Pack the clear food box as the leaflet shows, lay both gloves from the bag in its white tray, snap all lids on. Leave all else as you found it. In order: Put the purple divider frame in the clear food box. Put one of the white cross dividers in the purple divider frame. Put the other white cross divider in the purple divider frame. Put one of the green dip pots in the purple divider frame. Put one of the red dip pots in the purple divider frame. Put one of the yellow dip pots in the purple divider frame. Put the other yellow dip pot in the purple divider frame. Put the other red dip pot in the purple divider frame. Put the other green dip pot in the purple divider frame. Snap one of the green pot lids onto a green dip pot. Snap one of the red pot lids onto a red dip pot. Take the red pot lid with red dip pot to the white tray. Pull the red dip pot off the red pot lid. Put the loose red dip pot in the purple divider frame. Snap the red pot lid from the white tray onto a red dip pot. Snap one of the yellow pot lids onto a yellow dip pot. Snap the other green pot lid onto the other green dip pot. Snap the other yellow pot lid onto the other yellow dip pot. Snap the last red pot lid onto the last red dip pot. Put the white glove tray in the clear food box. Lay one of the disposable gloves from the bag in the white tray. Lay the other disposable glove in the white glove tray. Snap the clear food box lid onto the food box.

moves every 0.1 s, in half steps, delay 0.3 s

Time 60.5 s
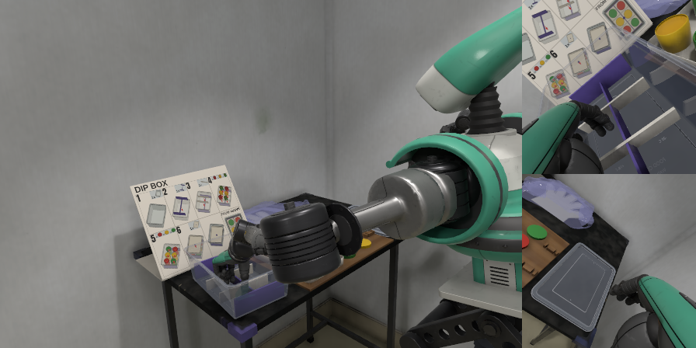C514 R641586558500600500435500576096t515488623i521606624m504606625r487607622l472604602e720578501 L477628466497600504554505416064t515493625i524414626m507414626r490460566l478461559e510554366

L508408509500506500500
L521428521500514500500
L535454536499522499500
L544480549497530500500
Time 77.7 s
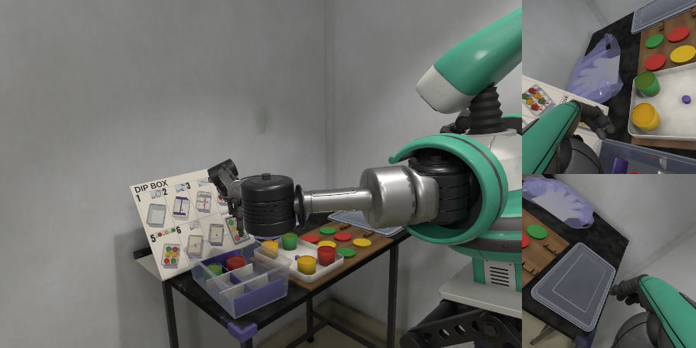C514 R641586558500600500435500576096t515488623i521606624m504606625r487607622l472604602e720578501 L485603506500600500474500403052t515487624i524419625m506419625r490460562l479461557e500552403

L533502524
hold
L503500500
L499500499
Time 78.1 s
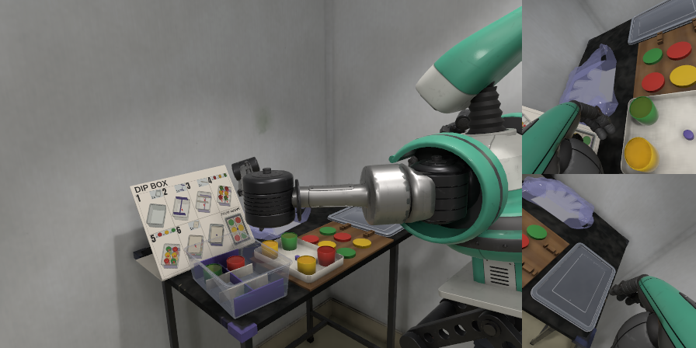C514 R641586558500600500435500576096t515488623i521606624m504606625r487607622l472604602e720578501 L497604515500600500474500403052t515487624i524419625m506419625r490460565l479461558e501551411

hold
L500512500t500506500i500495500m500495500
L500538500i500494500m500494500
L500558497
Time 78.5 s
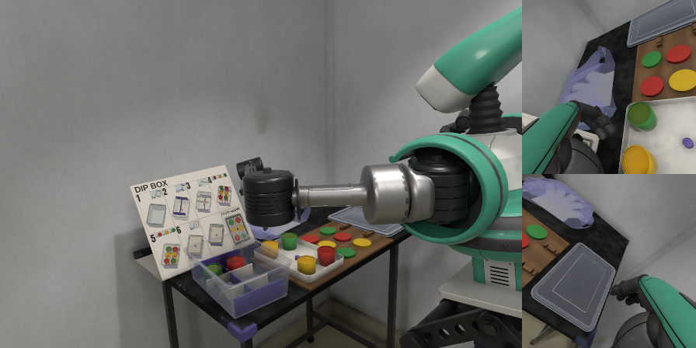C514 R641586558500600500435500576096t515488623i521606624m504606625r487607622l472604602e720578501 L500605517500600500474500403052t515487624i524419625m506419625r490460566l479462559e501552412

L499562496
L500556497
L500548500e501512504
L500534500
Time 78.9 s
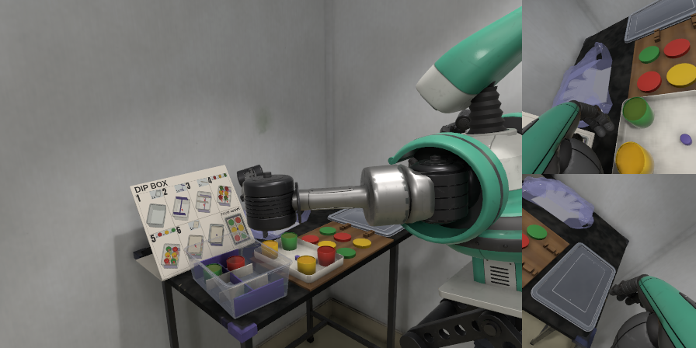C514 R641586558500600500435500576096t515488623i521606624m504606625r487607622l472604602e720578501 L500612517500600500474500403063t514492624i524414625m507414625r490460566l479462559e501555412

hold
hold
hold
hold
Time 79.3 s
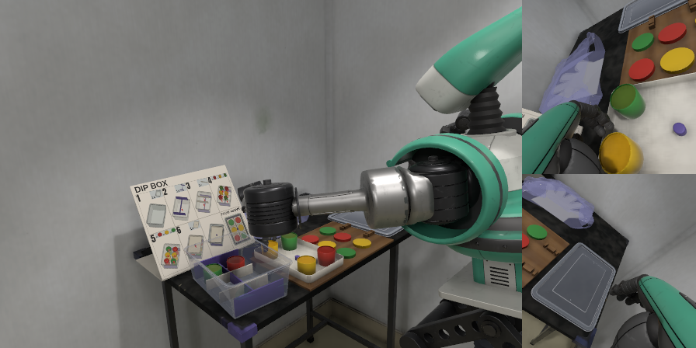C514 R641586558500600500435500576096t515488623i521606624m504606625r487607622l472604602e720579501 L500622517500600500474500403064t514492624i524414625m507413625r490460566l479462559e501558413

L500500500
Lt501496500i500503500m500503500
Lt501491500i500509500m500508500
Lt500488500i500512500m500512500
Lt500497500i500501500m500501500
Lt500494500i499501500m499500500r500500499l500499499
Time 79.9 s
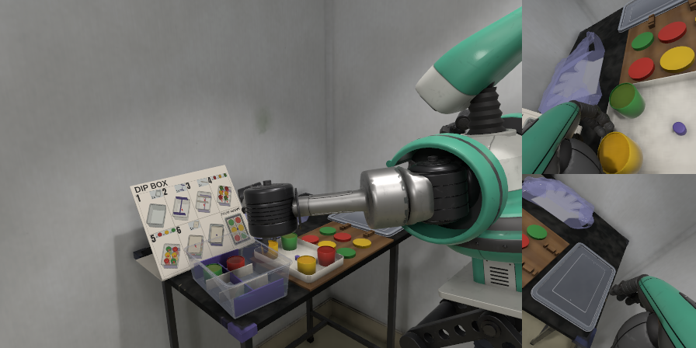C514 R641586558500600500435500576096t515488623i521606624m504606625r487607622l472604602e720578501 L500623517500600500474500403060t515491624i524415625m507415625r490460566l479462559e501558413

Lt501488498i499504499m500502499r500500497l501499498
L500496500t501487498i499507499m500505499l501499497
L500474500t501486498i499510499m500508499r500500497
L500448500r500500497l500500498
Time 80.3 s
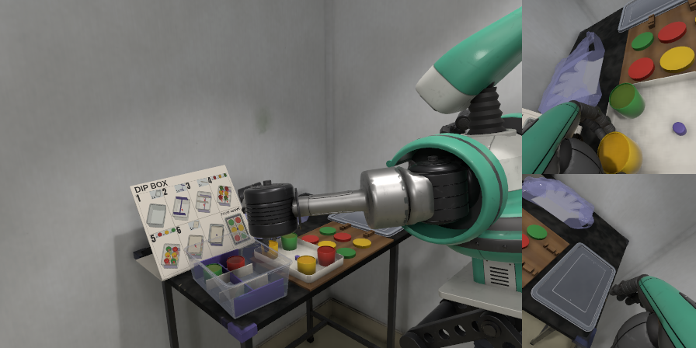C514 R641586558500600500435500576096t515488623i521606624m504606625r487607622l472604602e720578501 L500623517500600500474500403049t515484625i524420625m506420625r490460565l479461559e501558413

L500422500r500500497l500500498
L500408497r500500497l500500498
L489404485e498462483
L478416469r500499497l500499498
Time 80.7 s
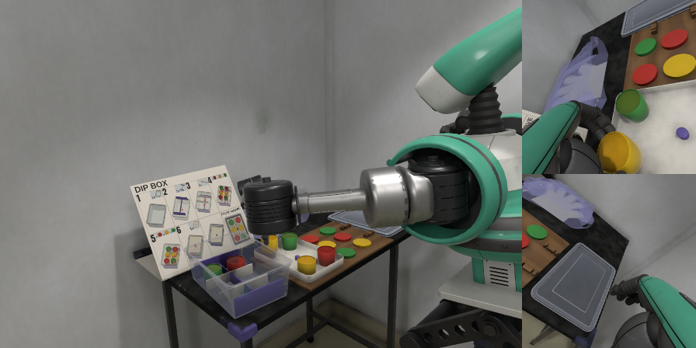C514 R641586558500600500435500576096t515488623i521606624m504606625r487607622l472604602e720579501 L500616517500600500474500403047t515483624i524421625m506422625r490460561l479460555e501556412

L462448445
L450484424
L442500415r500499499l500499499
L441500413
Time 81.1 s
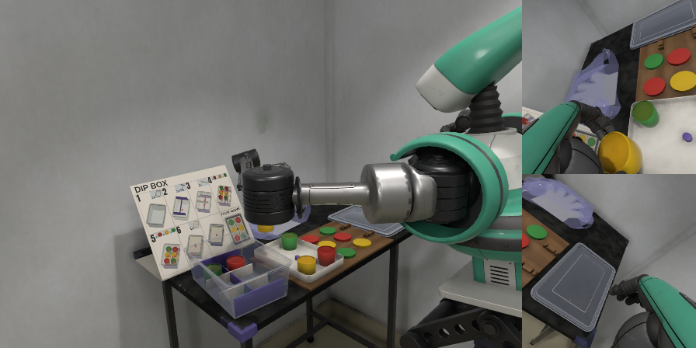C514 R641586558500600500435500576096t515488623i521606624m504606625r487607622l472604602e720578501 L497597512500600501474501403047t515484624i524421625m506422625r490459558l479460553e501549408

L442500415
L442500415r499499499l500499499e509496447
L442502415
L445502420
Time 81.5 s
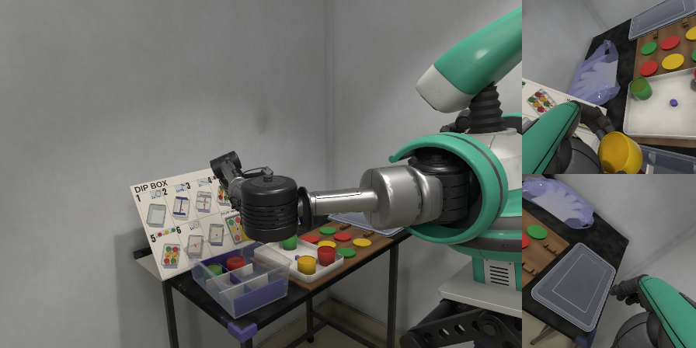C514 R641586558500600500435500576096t515488623i521606624m504606625r487607622l472604602e720578501 L484597494500600501474500403047t515484624i524421625m506422625r490458557l478459552e501550394

L455500435
L469500453
L484498476
hold
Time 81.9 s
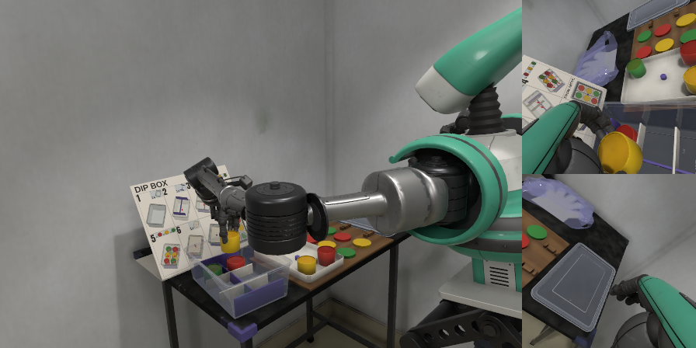C514 R641586558500600500435500576096t515488623i521606624m504606625r487607622l472604602e720579501 L472597477500600501474500403047t515484624i524421625m506422625r490458556l478458551e503550383

hold
hold
L497530497
L495562497499502499500
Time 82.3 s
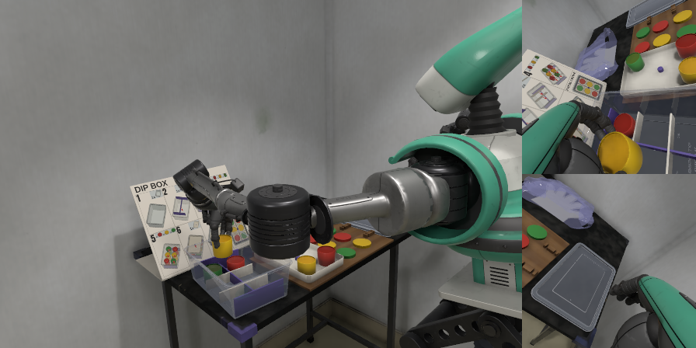C514 R641586558500600500435500576096t515488623i521606624m504606625r487607622l472604602e720579501 L468597473500600500474500403047t515484624i524421625m506422625r490458556l478458551e504551380

L496584498
L497588500
L500582500e498514510
L501570499
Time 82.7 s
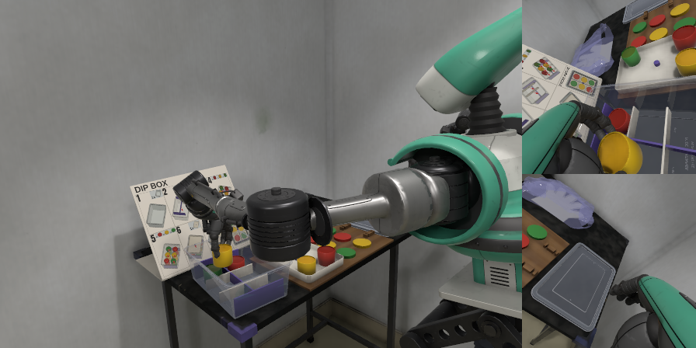C514 R641586558500600500435500576096t515488623i521606624m504606625r487607622l472604602e720579501 L468606472500600500473500404047t515484624i524421625m506422625r490458556l478458551e504552380

L501550499
L501536499
L500516500
hold
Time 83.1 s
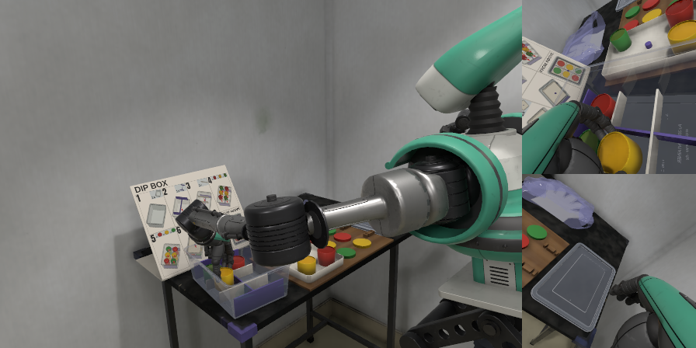C514 R641586558500600500435500576096t515488623i521606624m504606625r487607622l472604602e720578501 L468623472501600499473500404047t515484624i524421625m506422625r490458556l478458551e503556383

hold
hold
L500500500
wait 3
L500500500
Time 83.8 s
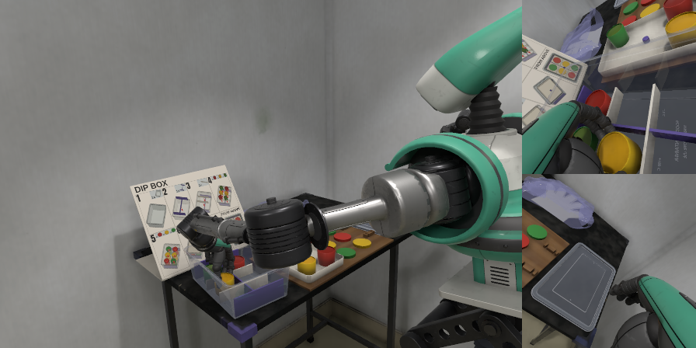C514 R641586558500600500435500576096t515488623i521606624m504606625r487607622l472604602e720578501 L468625472500600500473500404047t515484624i524421625m506422625r490458556l478458551e503557383

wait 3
Lt500490498i500506499m500504499
Lt500497500i500502500m500501500
Lt500501500i500499500m500499500
Lt500501500i500498500m500498500
Lt500501500i500498500m500498500
hold
L500492500
L500468500i500501500
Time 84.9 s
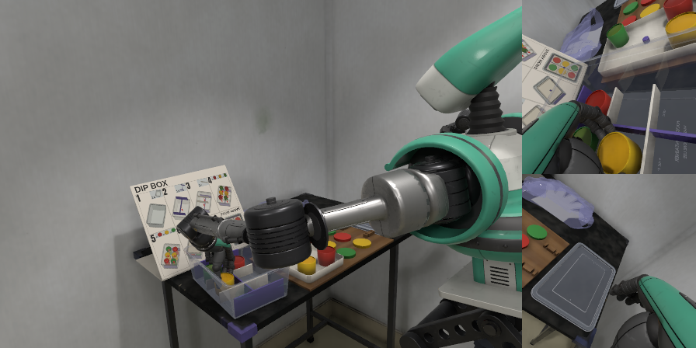C514 R641586558500600500435500576096t515488623i521606624m504606625r487607622l472604602e720578501 L468625472500600500473500404051t515486624i524419625m506420625r490458556l478458551e503557383

L500438500
L504414502t500501500r500502502l500501501
L517410504r500502506l501502505
L545432511l501503505
L575460521l500501504
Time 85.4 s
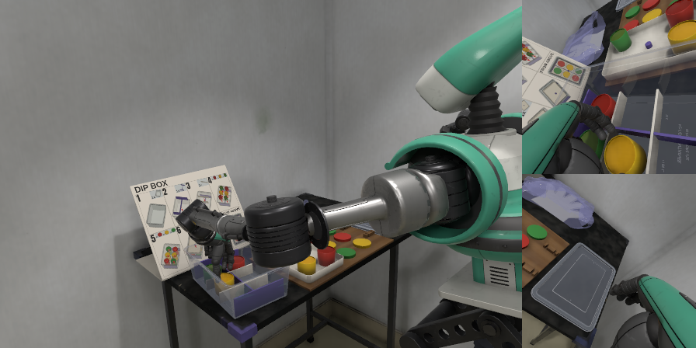C514 R641586558500600500435500576096t515488623i521606624m504606625r487607622l472604602e720578501 L468619472500600500473500404052t515486624i524420625m506420625r490458556l478458551e503556382

L591484526500500500500r500500502l500500503
L598496528r500500502
L599502527r500500502
L598502528r500500502l501500501e500492500
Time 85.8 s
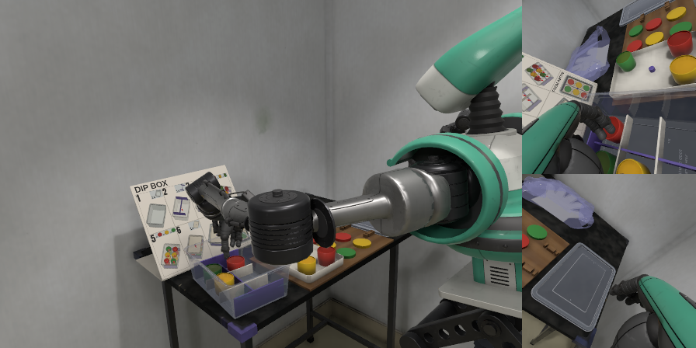C514 R641586558500600500435500576096t515488623i521606624m504606625r487607622l472604602e720578501 L477604475500600500473500404052t515487624i524420625m506420625r490460562l478460556e504552378

L598502528r500500502
L600502528r500500502
L599504527l500501501
L591502526
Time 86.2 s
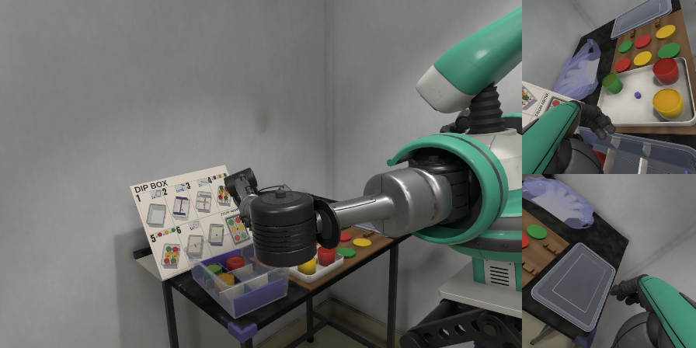C514 R641586558500600500435500576096t515488623i521606624m504606625r487607622l472604602e720578501 L495604480500600499473499404052t515487624i524420625m506420625r490460564l478460558e505552376

L571502520
L550500514
L527500506500498500500
hold
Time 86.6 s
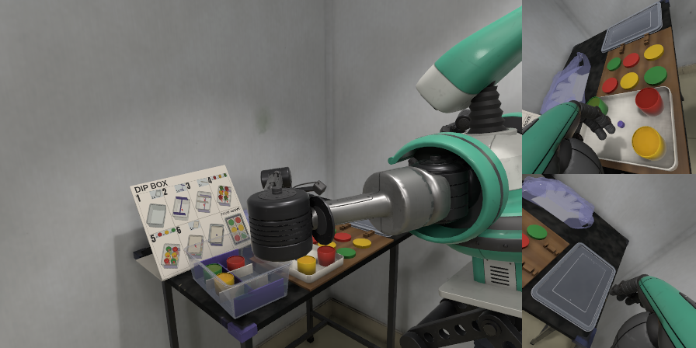C514 R641586558500600500435500576096t515488623i521606624m504606625r487607622l472604602e720578501 L519605486500600500473500404052t515487624i524420625m506420625r490460566l478461559e504552380

hold
hold
L499526501t500503500i500496500m500496500
L499552501501502499500t500506500i500494500m500494500
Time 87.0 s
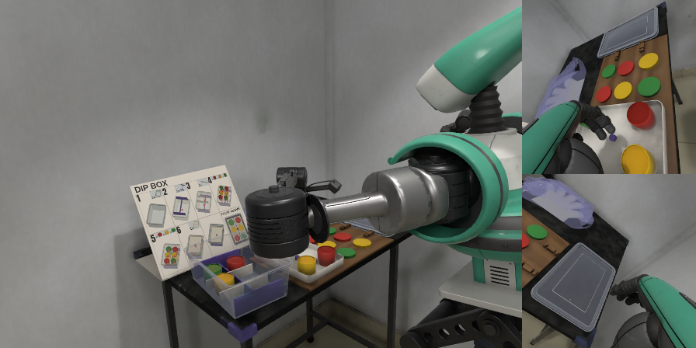C514 R641586558500600500435500576096t515488623i521606624m504606625r487607622l472604602e720578501 L526605487499600500474499403052t515487624i524420625m506420625r490460566l478461559e503552382

L500560500t500505500
L499558499e498508504
L499552499
L500542500
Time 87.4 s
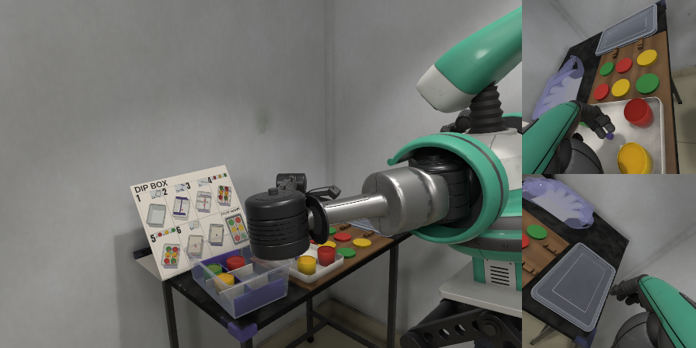C514 R641586558500600500435500576096t515488623i521606624m504606625r487607622l472604602e720578501 L526610488500600500474500403058t515490625i524416625m506416625r490460566l478461559e503554383

L501524501
hold
hold
hold
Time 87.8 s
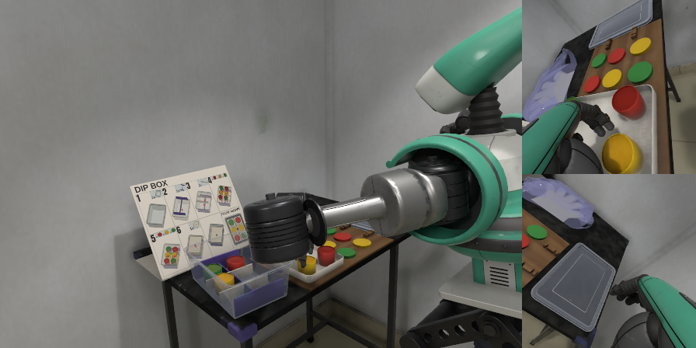C514 R641586558500600500435500576096t515488623i521606624m504606625r487607622l472604602e720579501 L525622488500600500473500404063t515492624i524414625m506414625r490460566l478461559e503556384

Lt500494500i500506500m500505500
Lt500488500i500512500m500511500
Lt500488500i500511500m500512500
Lt500496500i499502500m500502500r500500499
Lt501492499i499502500m500500499r500500497l501499498
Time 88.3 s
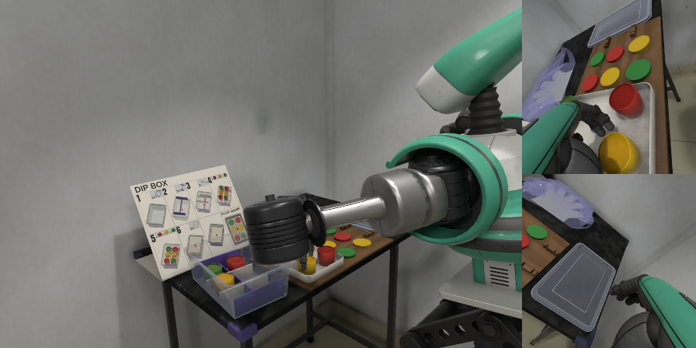C514 R641586558500600500435500576096t515488623i521606624m504606625r487607622l472604602e720579501 L525623488500600500473500404061t515491625i524415625m506415625r490460566l478461559e503556384

Lt501486497i499505499m500503498
L499486499t501487498r500500497l501500497
L500464500t501486498i499510499m500508499r500500497l500500498
L500438500l500500498
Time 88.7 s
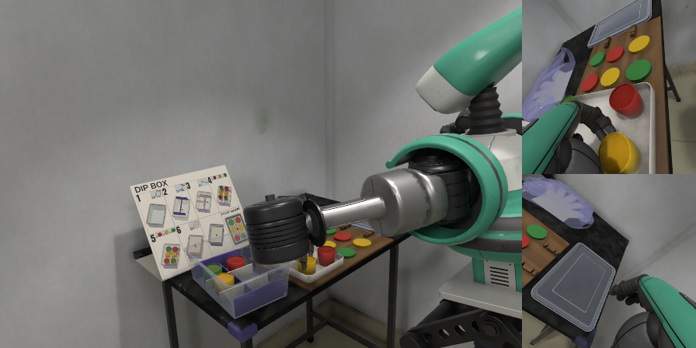C514 R641586558500600500435500576096t515488623i521606624m504606625r487607622l472604602e720579501 L525623488500600500473500404049t515485625i524421626m506421625r490460565l479461559e503556384

L500416500r500500497l500500498
L492408500m500506499l501499498
L479410497r500499497l501499498
L452434495
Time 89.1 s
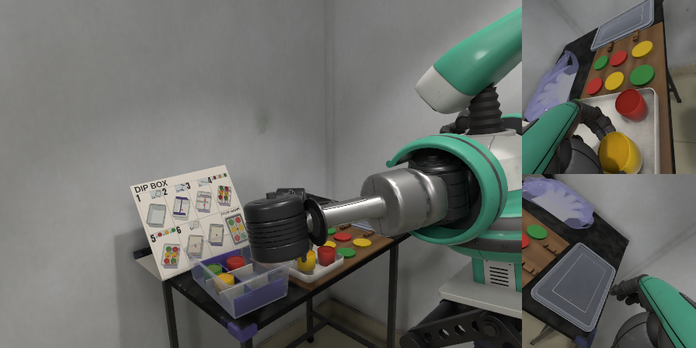C514 R641586558500600500435500576096t515488623i521606624m504606625r487607622l472604602e720579501 L525616488500600500474500404047t515484624i524421626m506422625r490460561l479460556e503555383

L424468490r500499498l500500498
L406492488
L399500486e502496496
L400502487r500499499l500499499e500494500
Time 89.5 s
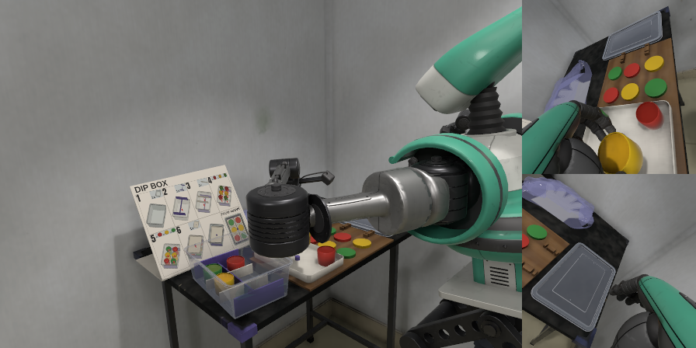C514 R641586558500600500435500576096t515488623i521606624m504606625r487607622l472604602e720578501 L522599487500600501473501404047t515484624i524422626m506423625r490459559l479459553e504551381

L403500488
L414502488
L433502491r499499499
L458500495
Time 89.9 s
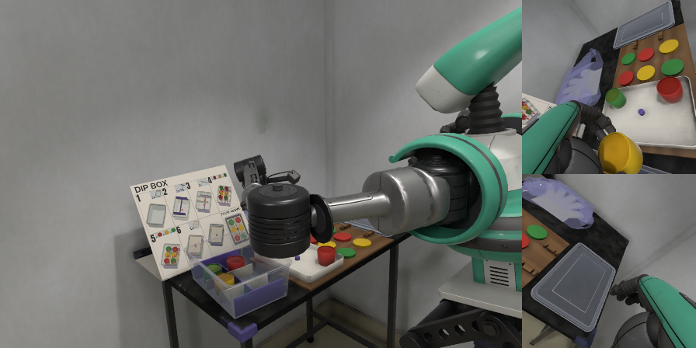C514 R641586558500600500435500576096t515488623i521606624m504606625r487607622l472604602e720578501 L499597485500600500473501404047t515484624i524422626m506423625r490459557l479459552e504550380

hold
hold
hold
hold
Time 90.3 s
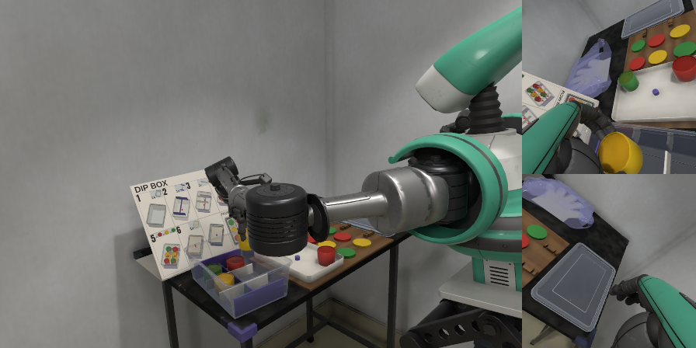C514 R641586558500600500435500576096t515488623i521606624m504606625r487607622l472604602e720578501 L484597483501600500473501404047t515484624i524422626m506423625r490458556l478458551e503551382

L496530501499498501500
L494560503
L497580503
L499586501501500501500
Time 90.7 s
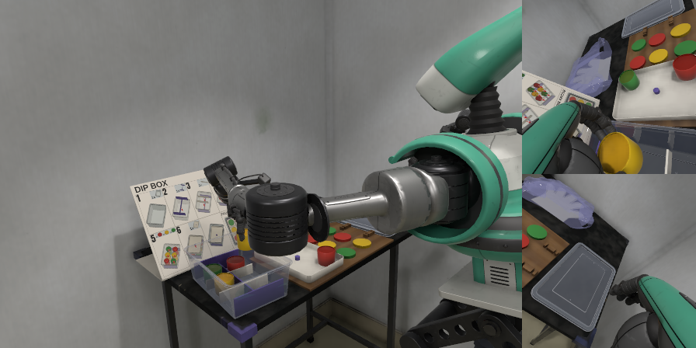C514 R641586558500600500435500576096t515488623i521606624m504606625r487607622l472604602e720578501 L484597483500600500473500404047t515484624i524422626m506423625r489457556l478458551e503551382

L500582500
L501568499e498514510
L501550499e498506507
L500532500
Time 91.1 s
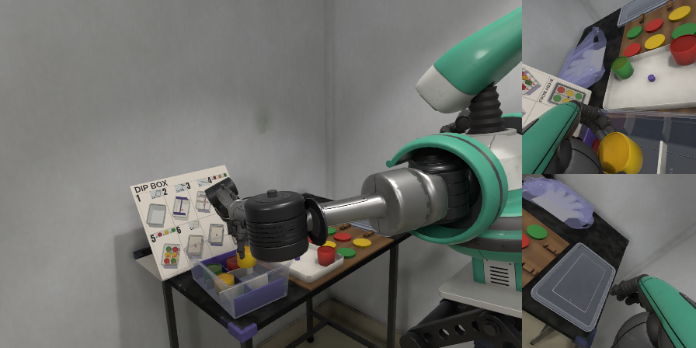C514 R641586558500600500435500576096t515488623i521606624m504606625r487607622l472604602e720578501 L483613484500600500474499403047t515484624i524422626m506423625r489457556l478458551e503555384

L500516500
hold
L501504499
hold
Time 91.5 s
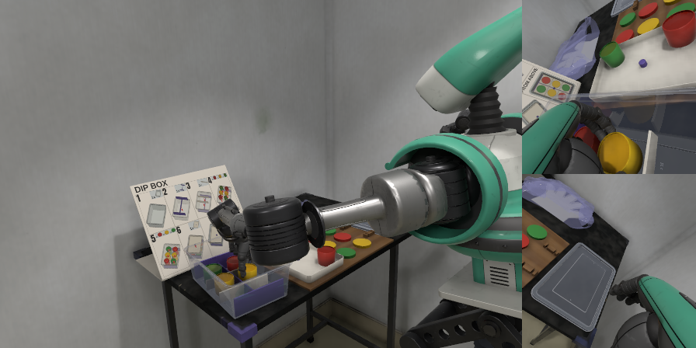C514 R641586558500600500435500576096t515488623i521606624m504606625r487607622l472604602e720578501 L483625484499600500474500403047t515484624i524422626m506423625r489457556l478458551e503557385

L500500500500500500500
hold
hold
L500500500
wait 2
Lt500485498
hold
Lt500486498i499508499
Lt500493499i500504499m500503499
